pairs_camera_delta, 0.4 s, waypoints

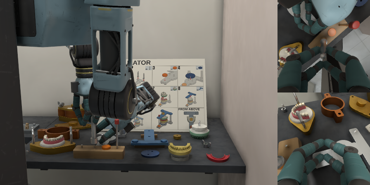R -130 144 1159, -69 61 40, 37 -18 91, 0, tips 19 -5 130, 19 8 130, -19 7 129, -19 -6 129. L -154 84 1053, 2 98 20, 65 14 -75, 8, tips 19 11 130, 19 -13 130, -19 -6 130, -19 4 131. Base. Camera 398, -1 -98 -19

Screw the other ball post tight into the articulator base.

R: position x=+0 y=+6 z=+0 rotation rx=-0.3 ry=+0.0 rz=+0.0 thumb thumb_x=+0 thumb_y=+1 thumb_z=-1 index index_x=+0 index_y=-4 index_z=-2 middle middle_x=+0 middle_y=-1 middle_z=-1 ring ring_x=+0 ring_y=+2 ring_z=+0 | L: position x=-1 y=-64 z=-25 rotation rx=-0.6 ry=-25.7 rz=-5.0 grip=-8 thumb thumb_x=+0 thumb_y=-13 thumb_z=-6 index index_x=+0 index_y=+22 index_z=-11 middle middle_x=+0 middle_y=+20 middle_z=-11 ring ring_x=+0 ring_y=-21 ring_z=-12 | base forward=+0 left=+0 turn_left=+0.0
